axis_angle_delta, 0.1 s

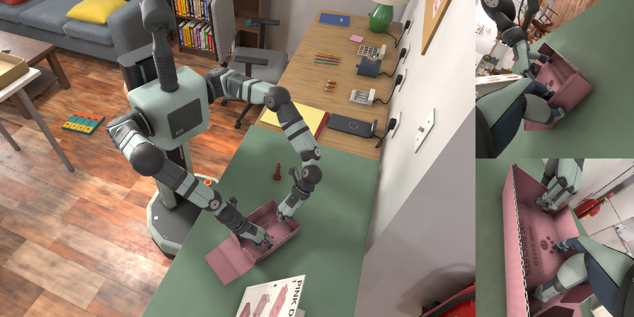R 578 -64 12, 2 1 -100, 82 57 2, 81, tips 13 -8 102, 20 89 104, 5 91 105, -8 34 55. L 586 74 29, 3 0 -100, 3 100 0, 4, tips 12 -29 104, 19 -45 104, 5 -46 104, -8 -36 45. Base. Camera 910 -441 1043, -49 43 -76, 67 74 0

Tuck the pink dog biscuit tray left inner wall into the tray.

right position: -0.1 0.0 -1.0; rotation: -0.36 0.92 0.15 1.5; thumb: -0.1 0.2 0.0; index: 0.0 0.0 0.0; middle: 0.1 -0.2 0.1; ring: 0.0 0.0 0.0
left position: -0.1 0.3 -1.4; rotation: -0.04 0.95 0.31 1.9; gripper: 0.0; thumb: 0.1 -0.7 -0.2; index: 0.0 0.0 0.0; middle: 0.0 -0.1 0.0; ring: -0.1 0.0 0.3
base: 0.0 0.0 0.0
